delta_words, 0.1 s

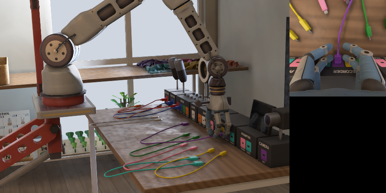R 257 488 1671, 0 100 0, -31 0 95, 25, tips 19 -21 147, 18 21 147, -18 20 147, -18 -21 147. Base. Camera 527, -1 20 98, 100 3 0

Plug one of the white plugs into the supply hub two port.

R left 2 up 3 near 1 close 1t500500500i500500500m500500500r500500500 B500500500
